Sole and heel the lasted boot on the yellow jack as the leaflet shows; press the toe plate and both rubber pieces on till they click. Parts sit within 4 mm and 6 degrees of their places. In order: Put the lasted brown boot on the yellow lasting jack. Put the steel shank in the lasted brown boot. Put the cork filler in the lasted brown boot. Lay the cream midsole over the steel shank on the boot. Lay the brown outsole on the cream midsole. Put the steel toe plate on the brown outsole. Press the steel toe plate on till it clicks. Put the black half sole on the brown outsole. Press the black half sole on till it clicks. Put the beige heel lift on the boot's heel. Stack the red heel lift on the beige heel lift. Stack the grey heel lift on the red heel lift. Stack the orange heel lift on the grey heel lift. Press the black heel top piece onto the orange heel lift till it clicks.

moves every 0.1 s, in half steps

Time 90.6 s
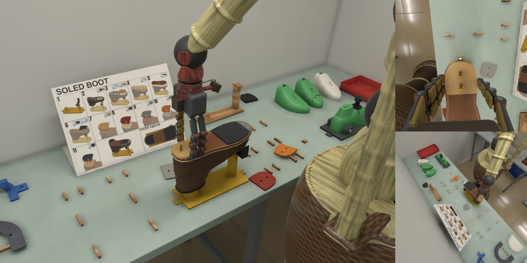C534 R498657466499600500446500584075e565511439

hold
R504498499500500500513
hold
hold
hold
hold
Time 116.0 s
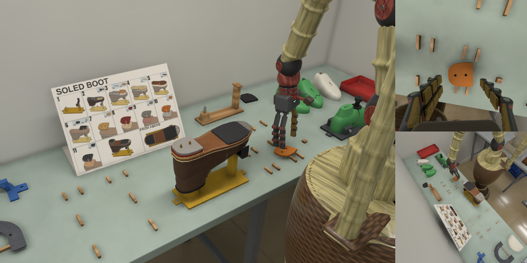C534 R586693527510599488567502574089e592531489

R499498498503500501500
hold
hold
R498520501
R496542501
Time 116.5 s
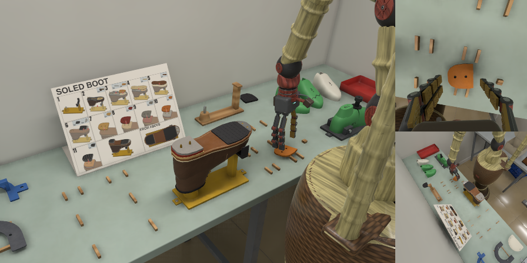C534 R585696527510599489567502574089e591532490

R497548499
R501536497
R502518495
R502504495
hold
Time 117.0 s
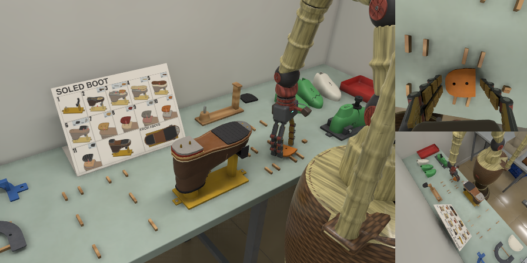C534 R585703527510599489567502574089e590538494

R500498496500502500478
R499498498
hold
hold
R501496497
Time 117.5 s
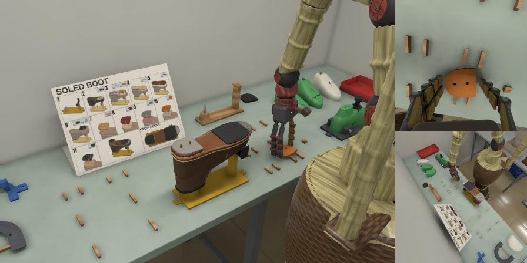C534 R585703527510599489567502574082e590538494

hold
hold
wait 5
R499498498
hold
hold
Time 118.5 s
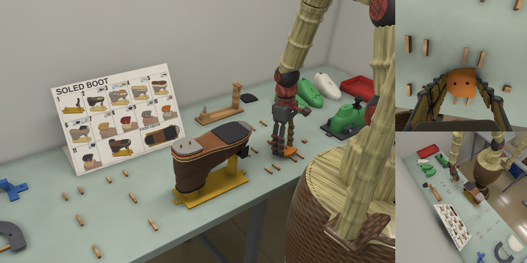C534 R585703527510599489567502574068e590538494

R499476496
R497450497
R491422493502500499500
R480406482502502499500
R464390471503504501500
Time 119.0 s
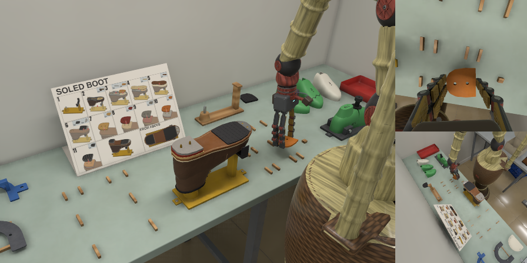C534 R583689525510599490568501573068e591527485

R450382463501504502500
R442378457501506502500
R437378457501508502500
R437378455503508503500
R435382451503508503500
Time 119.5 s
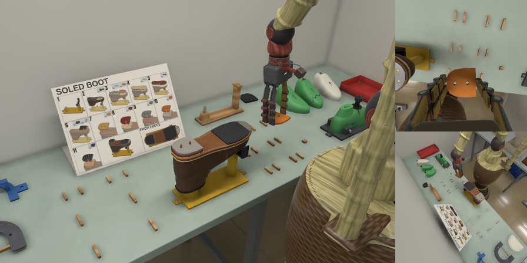C534 R568658515508599493572499570068e592508459

R424396445501508504500
R411414437500508504500
R399442428501510504500
R391468423502510506500
R385486419502508506500
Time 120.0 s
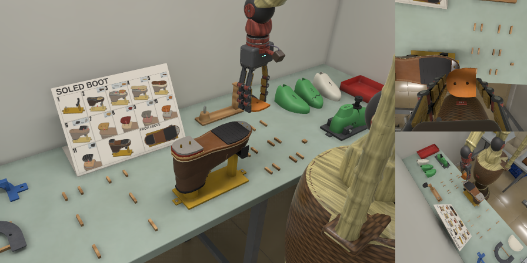C534 R544639498505600497577498564068e593501441

R385494419500508506500
R385498419500508506500
R387498418500508506500
R387498418500508506500
R389500419500506506500
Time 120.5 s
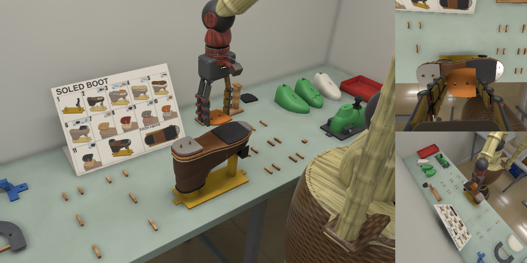C534 R513639477502600499581499558068e582502437

R401508428500506506500
R418520440
R451536465500502504500
R482544485
R499530496
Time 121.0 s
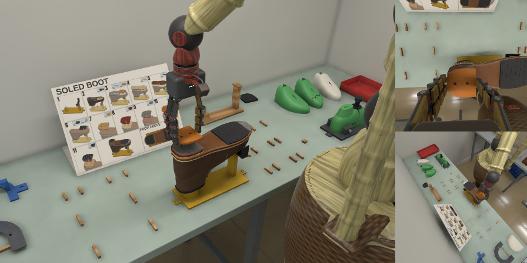C534 R495646464500600500583500556068e569507436

hold
hold
hold
R501500497
R500504500498502501500
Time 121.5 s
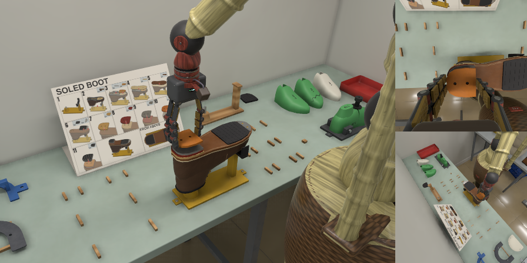C534 R495648464499600500583501556068e569507436

R502510499
R503514501
R504516499
R504514499
R504508499
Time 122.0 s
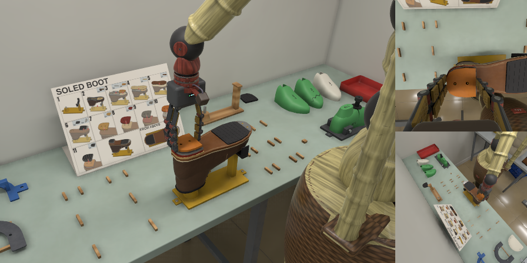C534 R495652464499600499584501555068e566509438

R502502499
R502498499
hold
hold
R502498499500500500511
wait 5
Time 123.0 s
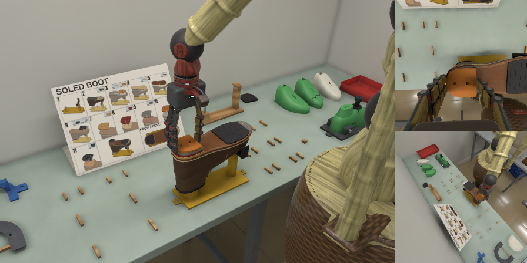C534 R495653464499600499584501555068e566509438

hold
hold
hold
hold
R504484500
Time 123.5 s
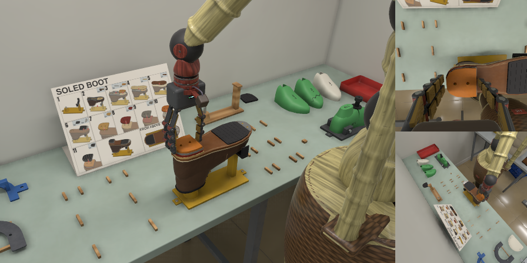C534 R495653464499600499584501555080e566509438

R505460502
R513450523
R528460558
R543476593500502500508
R551488616
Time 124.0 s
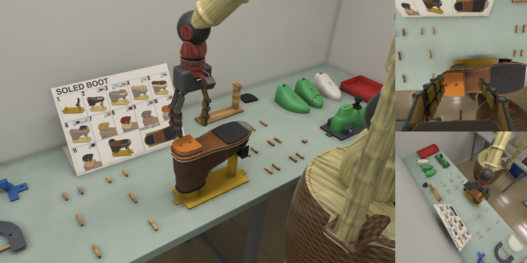C534 R500644475498600499584502554080e572506440

R557496626
R558498628502502499500
R557498626
R557496626504502499500
R559498625501504497500
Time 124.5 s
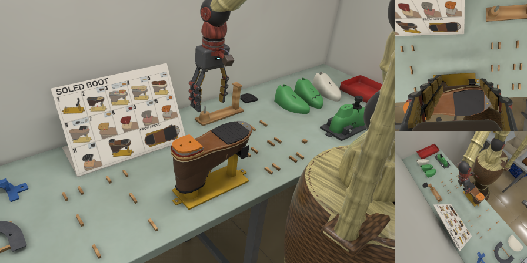C534 R514644509498600499584502553088e576508453

R560498627
R558498630504504499500
R558496628
R557498626504502499500
R558498628502504499500
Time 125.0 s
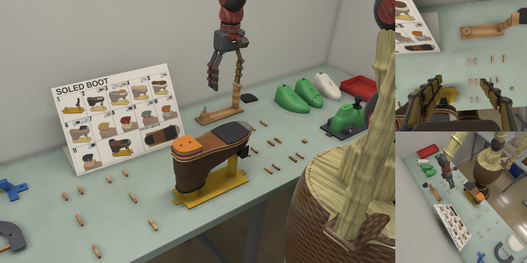C534 R529644543499600499586502551088e578514471

R558498628
R558498628504504499500
R558498628
R557498626502504499500
R557498626502504499500
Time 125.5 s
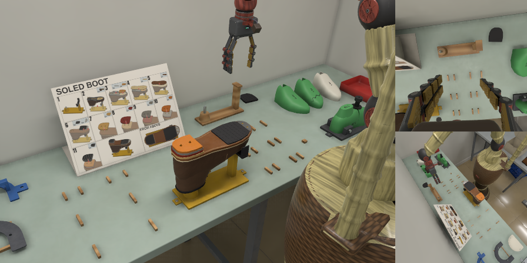C534 R544644577499600499587502548088e581526491

R557498626
R555498627504502499500
R555498627504504499500
R552506617
R545522600502502499500
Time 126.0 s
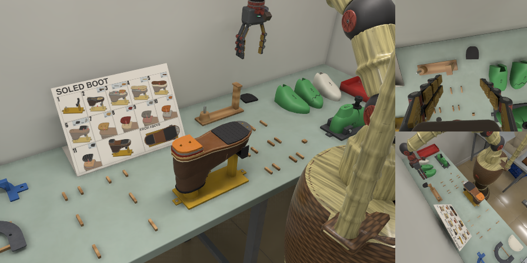C534 R559644610499600499589501546088e586546512

R537538584504502499500
R525572563504502499500
R514608539504502499500
R506632515502502499500
R501632502
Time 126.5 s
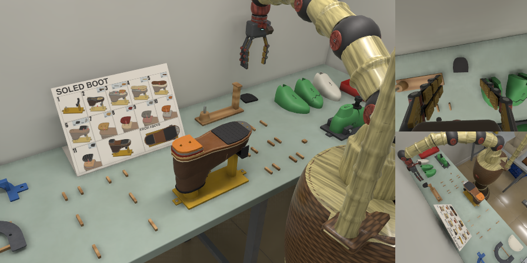C534 R566666626500600499589501545088e588574526

R498620494504502499500
R497606492
R496584495503502501500
R496564495
R499534496
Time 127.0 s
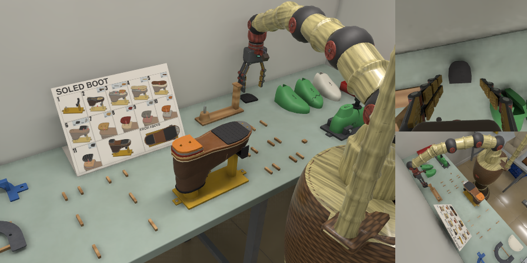C534 R566693626500600499590500543088e587589528

hold
hold
hold
hold
hold
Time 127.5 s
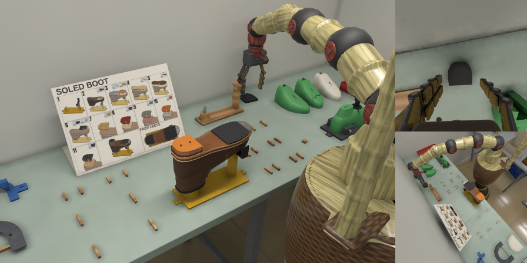C534 R566694626500600500590500543088e587590528

R498496494
R497494492
R499494492
hold
hold
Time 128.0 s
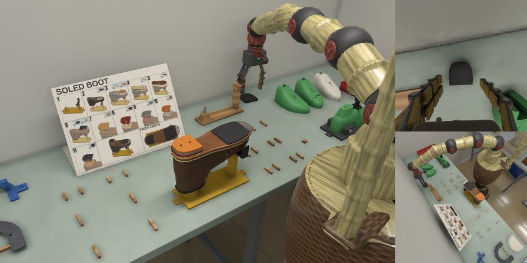C534 R565694626500600500590500543088e587589528

hold
R498518494
R498540494
R500548494
R500536496
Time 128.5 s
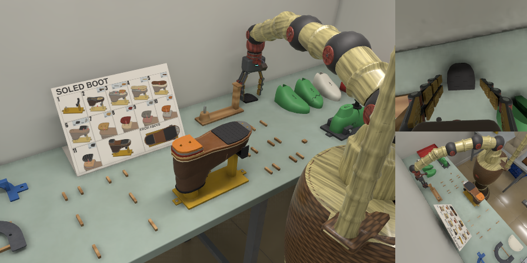C534 R565703626500600499590500543088e587596529

R500516496
hold
hold
R500496494502500499475
R500496494
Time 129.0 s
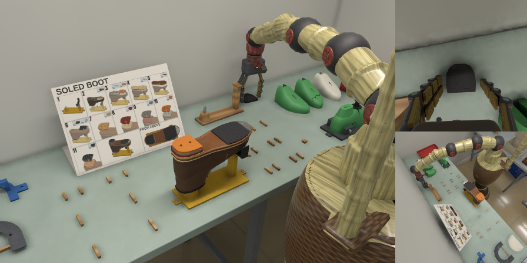C534 R565704626500600500590500543088e587597529

hold
hold
hold
hold
hold
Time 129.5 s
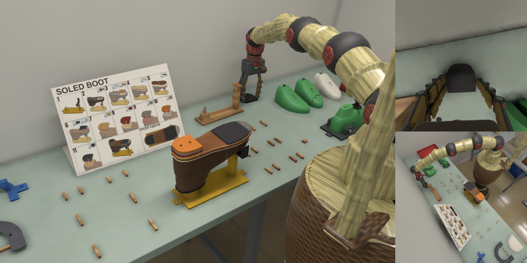C534 R565704626500600500590500543070e587597529

hold
hold
hold
hold
hold
R500474494500500500495
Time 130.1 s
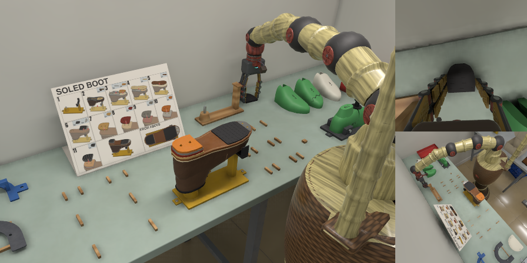C534 R565704626500600500590500543066e587596529

R500448494500498500500
R500416496500496500500
R502400493498492501500
R500380496498486501500
R500366496500482500500
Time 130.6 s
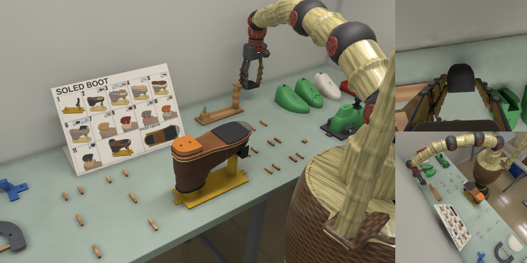C534 R565684626500600500587500549066e587581527

R500358496500478500500
R499356492500476500500
R496358482497474499500
R492366471497472499500
R479398444497472499500
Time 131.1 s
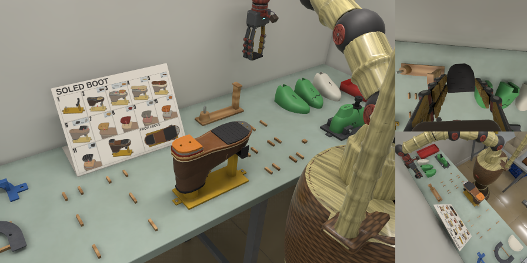C534 R564648623500600501574500567066e588560521

R468430418500474500500
R458458396500472500500
R452476381498468501500
R449492372497466499500
R446496371497466499500
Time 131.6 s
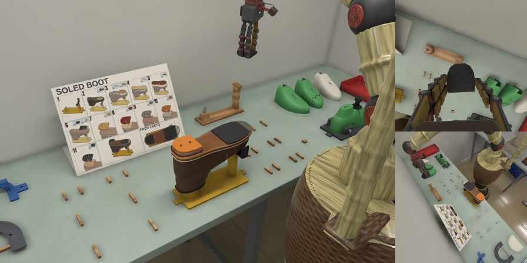C534 R553638596500600501553499585066e584533501

R446496371497464499500
R448496370498464501500
R448496370498464501500
R448496370498462501500
R446496371497462499500
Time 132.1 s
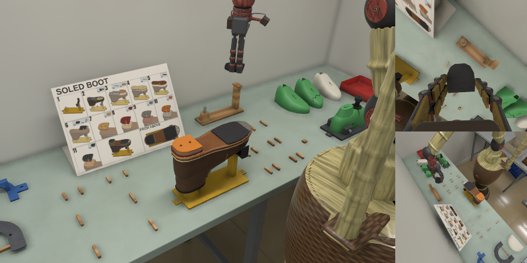C534 R539638562500600502522498597066e581517479

R446496371497464499500
R447496373498464501500
R449498372496464501500
R449496372496466501500
R449496372498466501500
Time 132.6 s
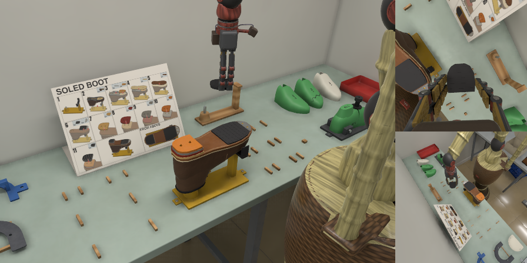C534 R524638528500600501490499599066e579509460

R449496372498468501500
R449498372498468501500
R449498372496470501500
R449496372496472501500
R447496374496474501500
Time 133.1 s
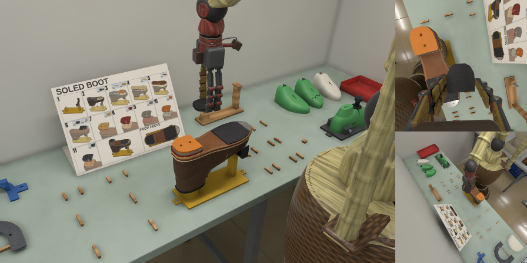C534 R510638494500600501462499593066e578505444

R447498374498476501500
R453504383498480501500
R458512398496484501500
R469526428496488501500
R485540465496492501500
